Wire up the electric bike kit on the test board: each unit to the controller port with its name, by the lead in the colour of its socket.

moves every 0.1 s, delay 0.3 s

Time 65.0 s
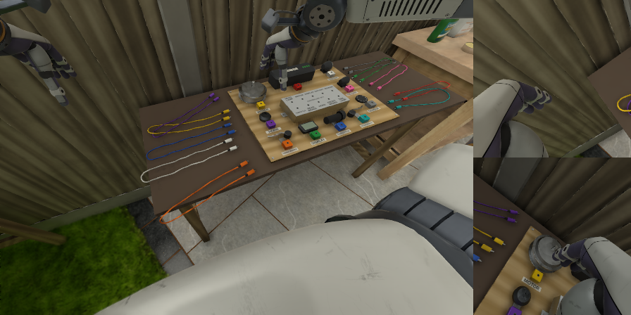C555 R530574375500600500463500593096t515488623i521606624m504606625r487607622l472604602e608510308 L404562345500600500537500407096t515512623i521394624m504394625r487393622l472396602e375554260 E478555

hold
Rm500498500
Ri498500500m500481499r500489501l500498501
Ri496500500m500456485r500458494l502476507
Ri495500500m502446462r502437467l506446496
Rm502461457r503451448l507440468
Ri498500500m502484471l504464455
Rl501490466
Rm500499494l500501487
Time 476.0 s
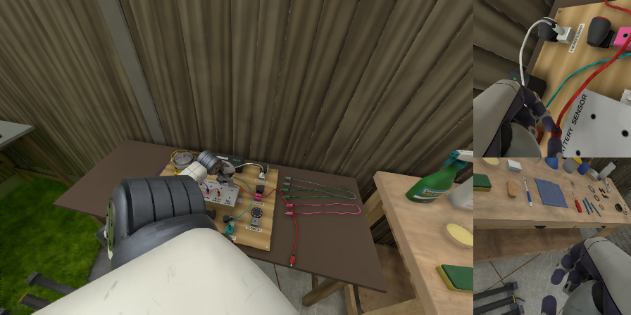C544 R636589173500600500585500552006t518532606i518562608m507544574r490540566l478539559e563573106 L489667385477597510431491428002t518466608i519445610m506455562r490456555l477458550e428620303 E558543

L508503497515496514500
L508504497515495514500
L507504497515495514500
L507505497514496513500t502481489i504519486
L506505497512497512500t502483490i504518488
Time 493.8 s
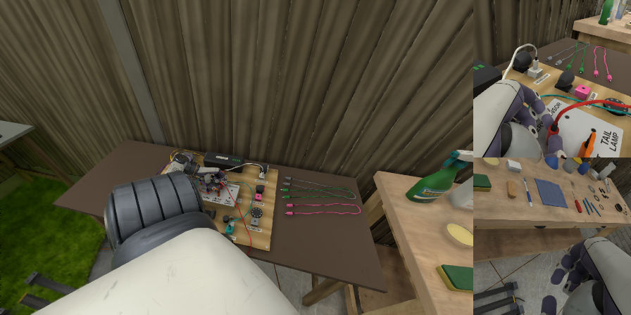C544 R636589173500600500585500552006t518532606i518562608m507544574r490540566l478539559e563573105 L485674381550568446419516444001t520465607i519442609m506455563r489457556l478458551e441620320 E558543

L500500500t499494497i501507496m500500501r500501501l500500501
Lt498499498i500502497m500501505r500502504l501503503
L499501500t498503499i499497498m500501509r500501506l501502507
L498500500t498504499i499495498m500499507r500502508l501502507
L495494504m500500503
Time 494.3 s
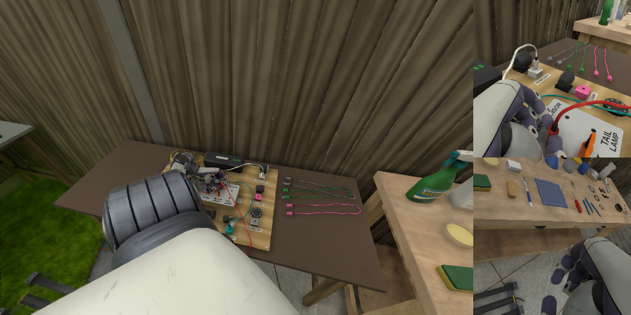C544 R636589173500600500585500552006t518532606i518562608m507544574r490540566l478539559e563573105 L485674381550568446419516444002t520465607i519442609m506455564r490457557l478458551e451625319 E558543

L490486509i500498500m500500502l500500502
L485478514r500500502l500500501
L483472515500499500500m500500502
L484463510500497500500
L486455501500495501500
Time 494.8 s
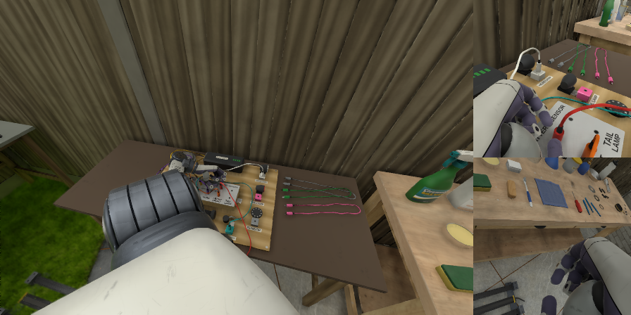C544 R636589173500600500585500552006t518532606i518562608m507544574r490540566l478539559e563573106 L482671383550568446419516444008t518469606i518437607m506456572r490460565l479461559e450624321 E558543

L489448493499493501500m500501501
L491446489499492501500e479504474
L491445487499491500500m500500501e476501474
L490446484498490500500e478500475
L486451479498488501500e485503470
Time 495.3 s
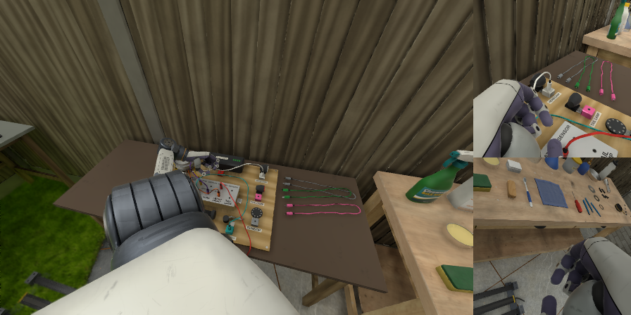C544 R636589173500600500585500552006t518532606i518562608m507544574r490540566l478539559e563573106 L476650386553568450423515438007t517469606i518437608m507457574r490460566l479461559e444622318 E558543

L482459472497484502500
L478469465497482502500
L475479461497481501500
L474488461498481501500
L474492461498480502500
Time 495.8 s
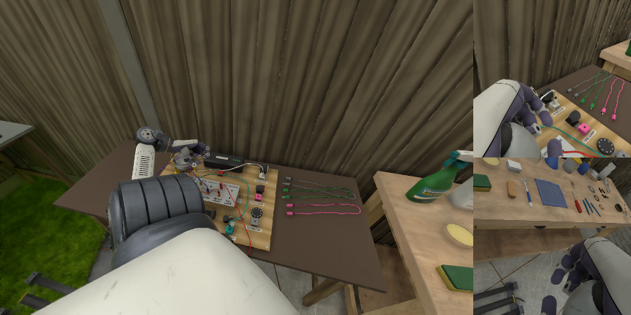C544 R636589173500600500585500552006t518532606i518562608m507544574r490540566l478539559e563573105 L469627376561569461438511422008t517469606i518437608m507456575r490460566l479461559e434624304 E558543

L474494461497481502500
L474495461497481502500
L474495461498481502500e512502451
L475494461498481502500e519503456
L476494462498481502500e527507468
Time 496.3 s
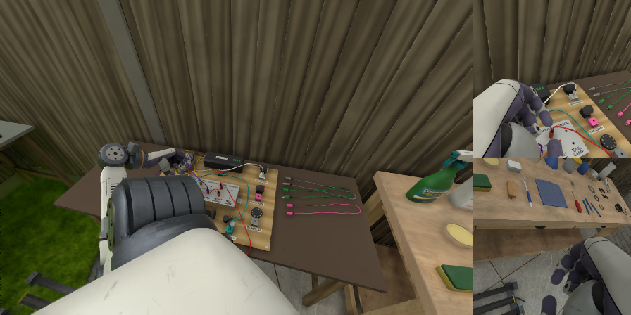C544 R636589173500600500585500552006t518532606i518562608m507544574r490540566l478539559e563573105 L456621357568570481467506406008t517469606i518437608m507456575r490460566l479461559e433627277 E558543

L477494463497482502500e533510479
L480496469498484502500e532511490
L485497476498488502500e525509499
L491499486499493501500e515506502
Le506502503
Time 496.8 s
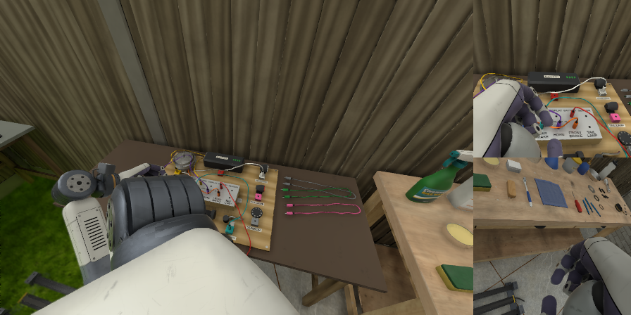C544 R636589173500600500585500552006t518532606i518562608m507544574r490540566l478539559e563573106 L444618339568573502500503400008t517469606i518437608m507456575r490460566l479461559e444630258 E558543

hold
hold
L500500500
B501499501
B506494505
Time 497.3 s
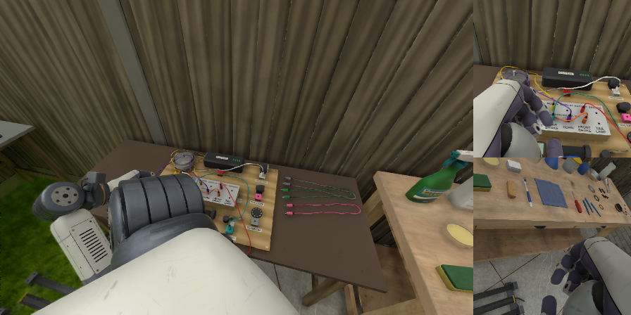C544 R636589173500600500585500552006t518532606i518562608m507544574r490540566l478539559e563573106 L441617334567574507509502400008t517469606i518437608m507456575r490460566l479461559e451632258 E558543

B515485513
B525475522
B532466529
B538459534
B541454538
B541450540
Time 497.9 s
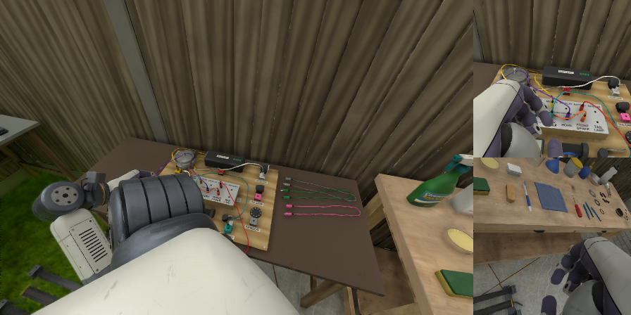C544 R636588173500600500585500552006t518532606i518562608m507544574r490540566l478539559e565573105 L441618334568573507508501400008t517469606i518437608m507456575r490460566l479461559e453632257 E558543

B540449540
B536451538
B530456534
B525462529
B518471522
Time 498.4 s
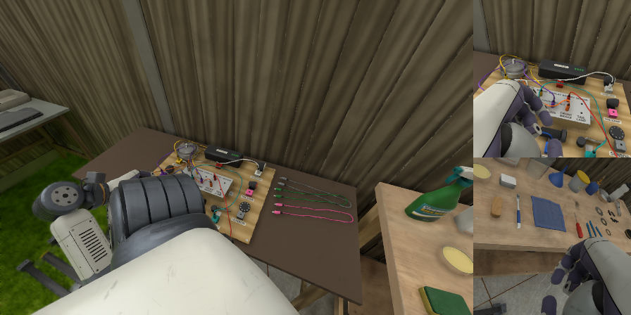C544 R636589173500600500585500552006t518532606i518562608m507544574r490540566l478539559e564573106 L441617334567574507508502400008t517469606i518437608m507456575r490460566l479461559e451632258 E558543

B511482513
hold
hold
hold
hold
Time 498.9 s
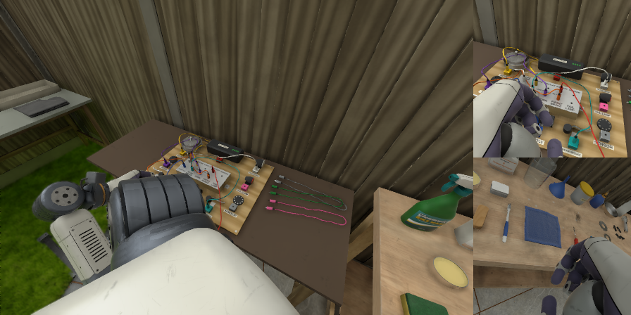C544 R636590173499600500585501552006t518532606i518562608m507544574r490540566l478539559e562573106 L440617335567574507508502400008t517469606i518437608m507456575r490460566l479461559e450632258 E558543

hold
hold
hold
hold
hold
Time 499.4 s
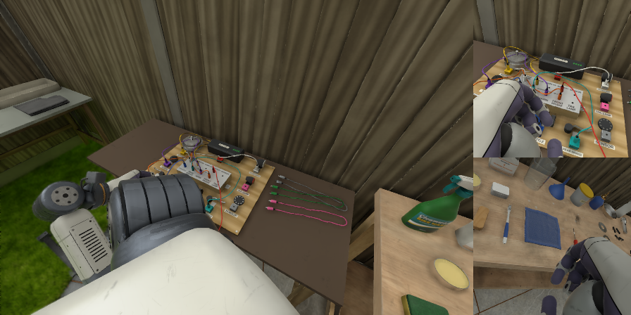C544 R636589173500600500585500552006t518532606i518562608m507544574r490540566l478539559e564573105 L441617334567574507508502400008t517469606i518437608m507456575r490460566l479461559e452632258 E558543

hold
hold
R501501500
R500505500e500505500 L500505500e500505500
R500512500e500512500 L500513500e500512500
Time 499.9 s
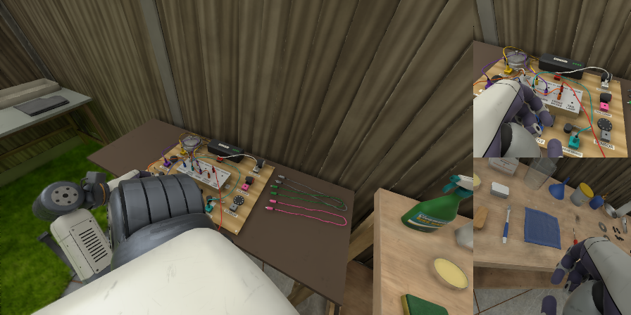C544 R636589173500600500585500552006t518532606i518562608m507544574r490540566l478539559e563573105 L441617334567574507508502400008t517469606i518437608m507456575r490460566l479461559e452632258 E558543

R499520500e499520500 L500521500e501520500
R500527500e498524500 L500526500e502523499
R500529500e498525500 L500528500e503524499
R501525500e499524500 L500525500e501523499
R500523500e500523500 L500523500e500523500
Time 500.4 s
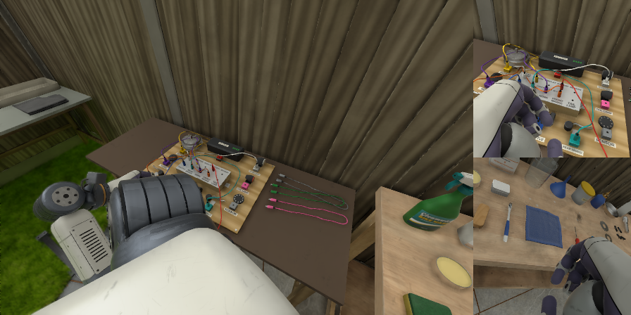C544 R636589173500600500585500552006t518532606i518562608m507544574r490540566l478539559e563573105 L441618334567574507508502400008t517469606i518437608m507456575r490460566l479461559e452632258 E558543

R500522500e500523500 L500522500e499522500
R500522500e500523500 L500522500e499523500
R500522500e500523500 L500522500e499523500
R500520500e501522500 L500520500e498523501
R500514500e502519500 L500514500e496520502
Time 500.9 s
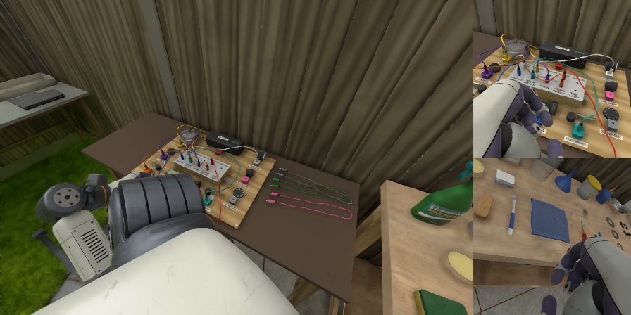C544 R636591173500600500585500552006t518532606i518562608m507544574r490540566l478539559e563574105 L441619334567574507508502400008t517469606i518437608m507456575r490460566l479461559e452632257 E558543

R500506500
hold
hold
hold
L500501500
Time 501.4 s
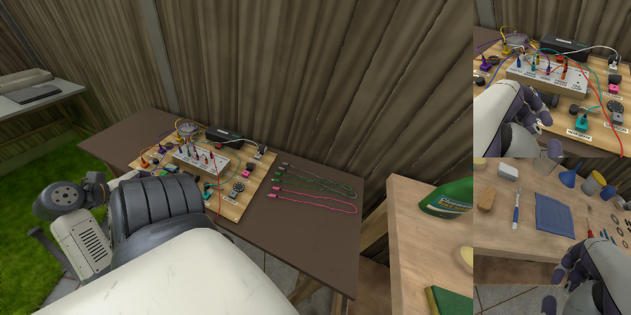C544 R636589173500600500585500552006t518532606i518562608m507544574r490540566l478539559e563573106 L441617334567574507508502400008t517469606i518437608m507456575r490460566l479461559e451632258 E558544

hold
Le505504509
Le511509521
Le516512531
Le516510533
L501503500t500505500i499496500e516508527
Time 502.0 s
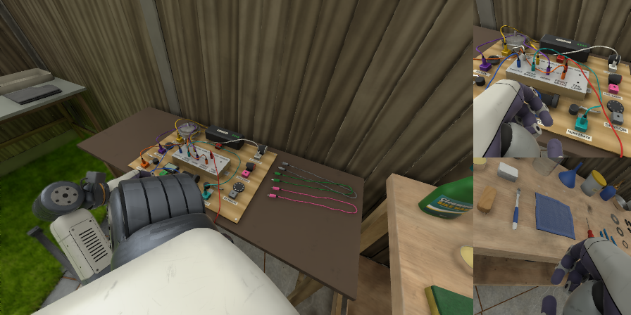C544 R636589173500600500585500552006t518532606i518562608m507544574r490540566l478539559e563573106 L441617334567574507508502400008t517469606i518437608m507456575r490460566l479461559e452633259 E558543

L504515498500499500500e524507515
L507528496500497501500e536507505
L511541494499496501500e549506502
L513547493499496501500e555504504
L514551493499496501500e557501508
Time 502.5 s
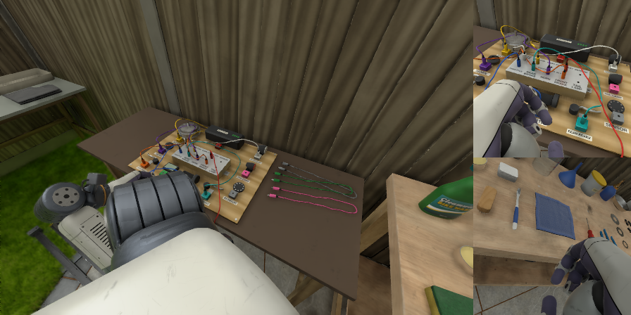C544 R636589173500600500585500552006t518532606i518562608m507544574r490540566l478539559e563573105 L441619334567574507509502400013t518473606i517434608m507456575r490460566l479461559e461637271 E558543

L513551493500495501500e556497513
L513552493499495501500e553494519
L513551492499495501500e547492523
L514551493499495501500e541491527
L514551493499496501500e535489529
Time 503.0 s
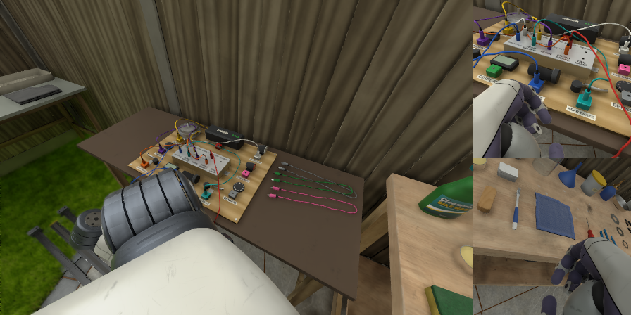C544 R636589173500600500585500552006t518532606i518562608m507544574r490540566l478539559e563573106 L447642331566574512516501401014t518474606i517433608m507456575r490460566l479461559e487639274 E558543

L514549495499497501500e527489530
L514548496499497501500e520491518
L513546499e515494503
L513545499499498501500
L514543501
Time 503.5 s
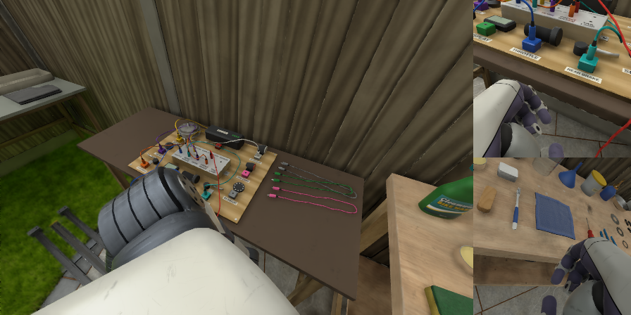C544 R636589173500600500585500552006t518532606i518562608m507544574r490540566l478539559e563573106 L454667327565575516524500403014t518474606i517433608m507456575r490460566l479461559e506634287 E558543

L514543502
L514541504e502500499
L513540504e500501502
L512534504e499501502
L509526503e498501500
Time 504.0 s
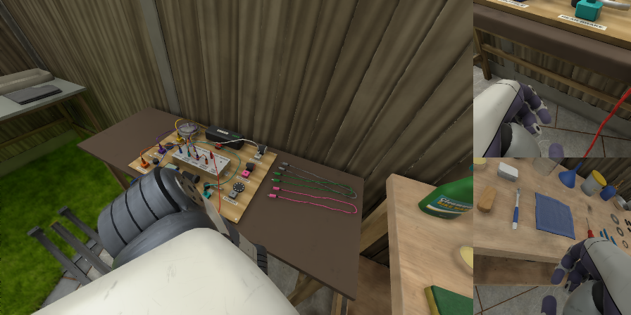C544 R636589173500600500585500552006t518532606i518562608m507544574r490540566l478539559e563573106 L461689327564575517526500404014t518474606i517433608m507456575r490460566l479461559e510632287 E558543

L505514502e499500500
hold
L500501500
hold
Lt500499500
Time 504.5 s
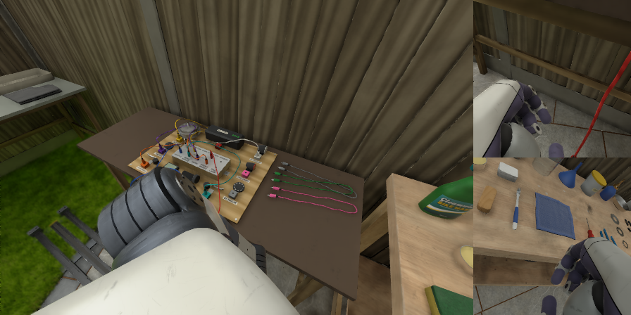C544 R636589173500600500585500552006t518532606i518562608m507544574r490540566l478539559e563573106 L466704329564575517526500404014t518474606i517433608m507456575r490460566l479461559e510633287 E558543

L502507500i500502500m500500499r500500499
L505518502t500496499i501504499m500500497r500500497l500499498
L509529504t500499500i500501500m499500500r501500500l501500500e493502504
L510534506i500499500m500500501r500500501l500500501
L511536506
L511535505500499501500
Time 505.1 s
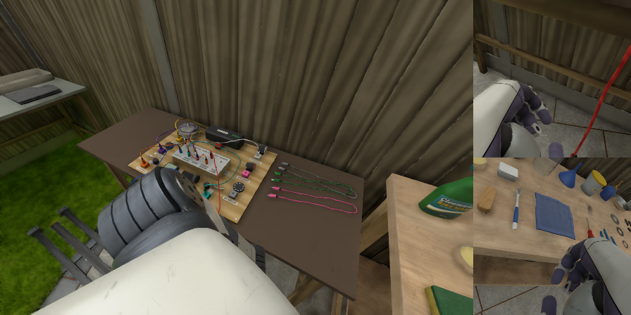C544 R636589173500600500585500552006t518532606i518562608m507544574r490540566l478539559e563573106 L467708329564575517526500404012t518472606i518435607m507456573r490460565l478461559e509633287 E558543

L511534505
L510534504500500501500e483505505
L509532504
L507529503
L506525502
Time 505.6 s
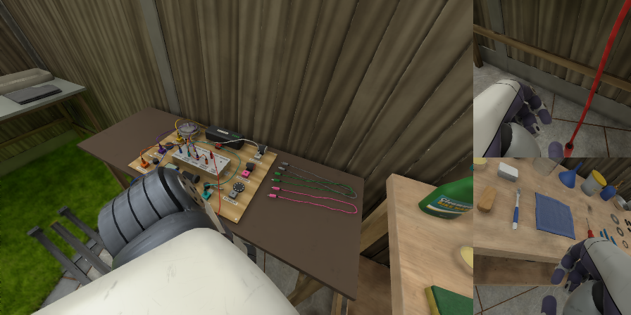C544 R636589173500600500585500552006t518532606i518562608m507544574r490540566l478539559e563573106 L472725332563575518527500404012t518472606i518434607m507456574r490460566l478461560e503635288 E558543

L504522502
L502516501
L501508500
hold
hold
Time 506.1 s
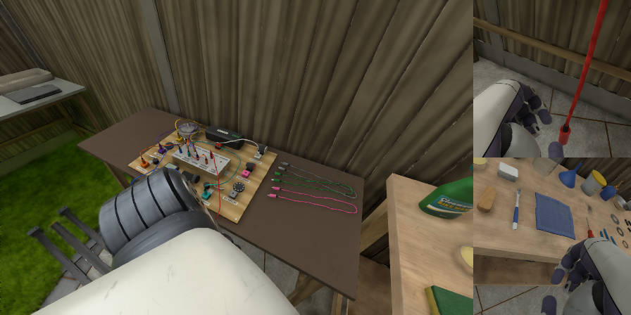C544 R636589173500600500585500552006t518532606i518562608m507544574r490540566l478539559e563573106 L476739333563575518527500404012t518472606i518434607m507456574r490460566l478461560e492637290 E558543

L504498501
L508496502
L510495502
L508496501
L505498501
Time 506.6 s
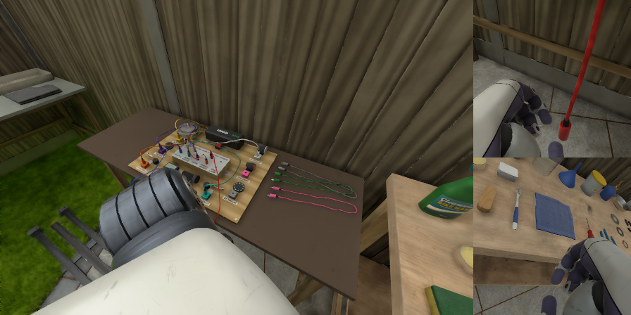C544 R636589173500600500585500552006t518532606i518562608m507544574r490540566l478539559e563573106 L476741333563576518527500404012t518472606i518434607m507456574r490460566l478461560e491638290 E558543

L502499501
hold
hold
L501501500t500495500i500505500
hold
